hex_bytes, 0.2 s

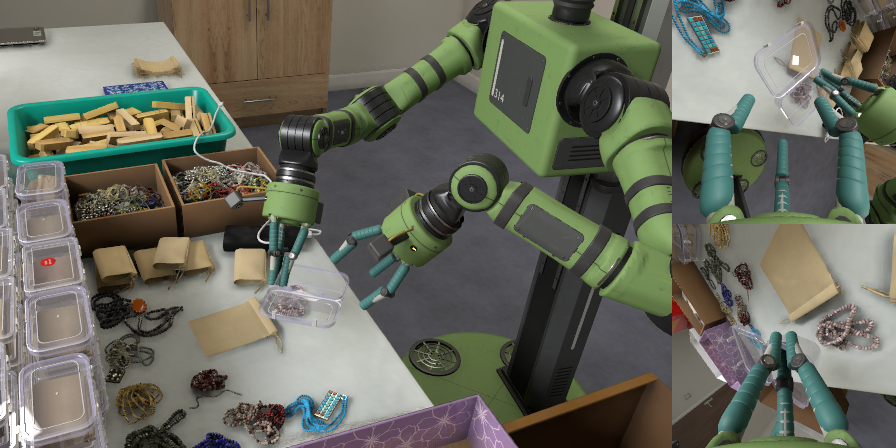R -58 608 787, -13 79 -60, -35 53 77, 7. L 64 556 731, -59 79 14, -77 -61 17, 76. Camera 688, 3 54 84, 100 -5 0

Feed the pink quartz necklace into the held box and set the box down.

8BE96C72C79F8AD8FFFEE7648698E886F8117F9416
